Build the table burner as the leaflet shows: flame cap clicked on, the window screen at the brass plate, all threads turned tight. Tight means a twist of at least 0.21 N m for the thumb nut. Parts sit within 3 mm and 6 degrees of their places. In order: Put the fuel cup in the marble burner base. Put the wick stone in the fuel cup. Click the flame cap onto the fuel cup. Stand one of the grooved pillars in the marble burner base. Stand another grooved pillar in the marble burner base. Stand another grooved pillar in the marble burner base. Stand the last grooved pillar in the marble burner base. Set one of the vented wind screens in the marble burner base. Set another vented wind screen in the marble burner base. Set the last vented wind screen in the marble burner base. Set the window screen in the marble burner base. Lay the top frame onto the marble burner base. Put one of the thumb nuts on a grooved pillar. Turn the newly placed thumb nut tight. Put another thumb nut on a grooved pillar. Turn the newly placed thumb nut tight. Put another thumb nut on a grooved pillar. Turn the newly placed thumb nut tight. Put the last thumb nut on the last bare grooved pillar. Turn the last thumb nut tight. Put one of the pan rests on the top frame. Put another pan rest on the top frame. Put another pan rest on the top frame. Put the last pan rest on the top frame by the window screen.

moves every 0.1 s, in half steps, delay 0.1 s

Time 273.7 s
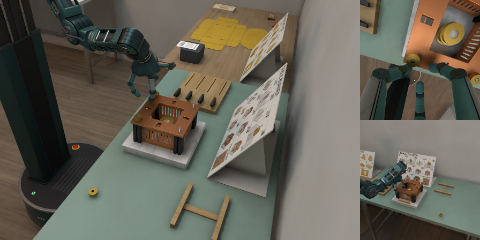C538 R479655484500600500448500415042t500471652i526515652m475514652e418607509

R540500470500494500500
R534500453t500503500
R518500445501496498500
R497500451500496500500t500508498
R475500475500496500500t500506498
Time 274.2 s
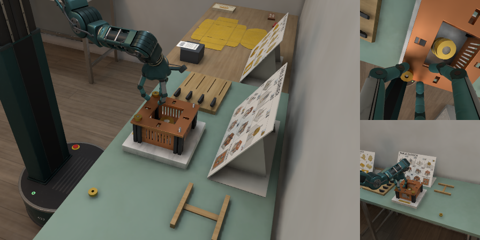C538 R488655478500600500452500412044t500467653i526515652m475514652e427597502

R463498503498496499500t500501499
R460500530498496499500t500499500
R465500544500494500500t500497501
R483504551502494501500
R503504544502494501500t500493503
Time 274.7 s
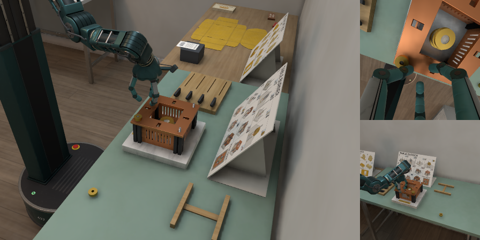C538 R479654478500600500456500410038t500476650i526515652m475514652e421603505

R526502523499496502500
R539500498499496502500t500499500
R545500474500494500500t500501499
R540498454
R523498448500496500500t500506498
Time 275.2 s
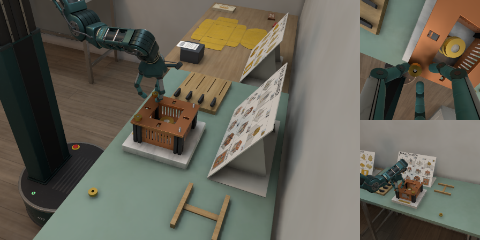C538 R486655483499600500460500408045t500466654i526515652m475514652e426600505

R501500453500496500500t500508498
R478500475501496498500t500506499
R463498498499496497500t500501500
R457498523498496499500t500498501
R460500541499494502500
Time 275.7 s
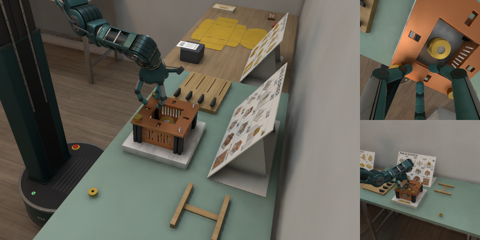C538 R485655474500600500464500407040t500474652i526515652m475514652e427595500

R478504547501494503500t500495502
R500504545502494501500t500493502
R525502525
R536502506500496500500t500499500
R525500497t500501500
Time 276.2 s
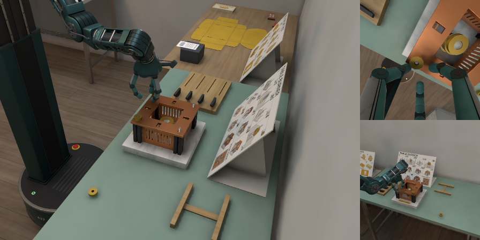C538 R481655483500600500468500405043t500470653i526515652m475514652e423603506

hold
Rt500504499
hold
R503500495t500505498
R520500479t500505498
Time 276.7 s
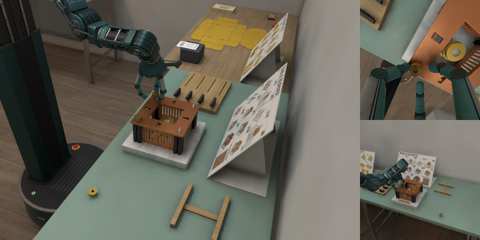C538 R485655483500600500469500405044t500468653i526515652m475514652e426600505

R533498462t500506498
R524498449t500508498
R502500452t500509498
R477500472t500505499
R463498496t500498501
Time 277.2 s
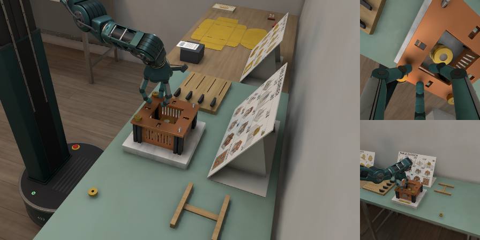C538 R489655475500600500469500405040t500473652i526515652m475514652e432590499

R454500521
R459500540t500496501
R477502549
R498504546t500493502
R522502525t500493502
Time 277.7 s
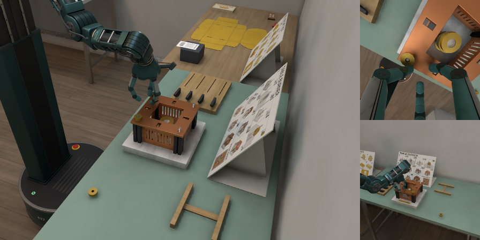C538 R479655480501600500469500405039t500474651i526515652m475514652e422602504

R539502505t500499500
R545500481
R543500461500500500500t500503499
R526500450t500506499
R503500453t500508498
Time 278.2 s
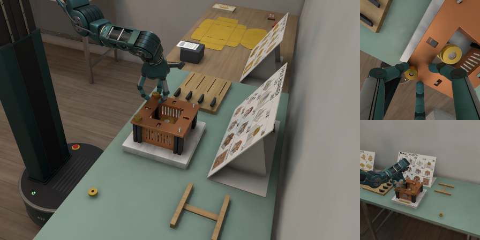C538 R488655481500600500470500405046t500465654i526515652m475514652e430594502

R477500472t500506499
R463498496t500501500
R456500522t500499500
R457500539t500497501
R474502550t500494501
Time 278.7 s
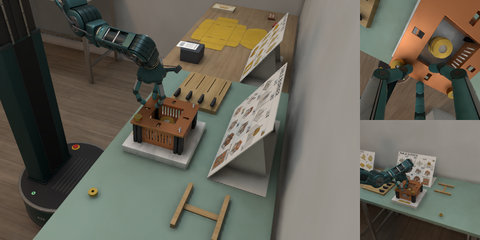C538 R483655475500600500469500405039t500476651i526515652m475514652e426596500

R497504547t500492502
R522502525
R538500503t500500501
R546500479t500501500
R543500461t500503499
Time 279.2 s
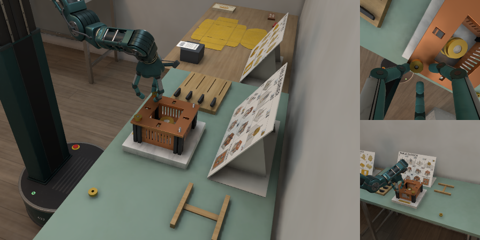C538 R483655483500600500469500405044t500468653i526515652m475514652e425600505

R525498452t500506498
R502498454t500508498
R477500472t500506499
R463498496t500501500
R456500522t500499500
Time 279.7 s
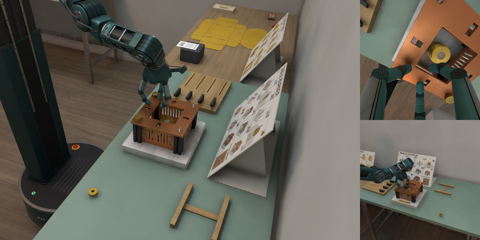C538 R489655474500600500469500405041t500472652i526515652m475514652e431590498

R457500539t500497501
R475504548t500494502
R498504546t500492502
R522502525t500495501
R537500504t500499500
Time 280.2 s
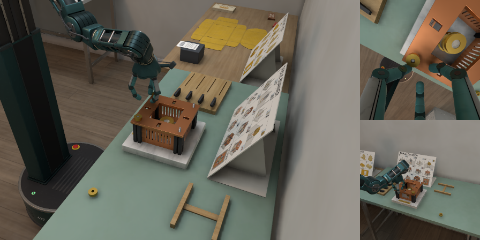C538 R480655482500600500469500405042t500471652i526515652m475514652e422603506

R543500480t500501500
R543500461t500503499
R526498450t500506499
R502498454t500508498
R479500473t500505499
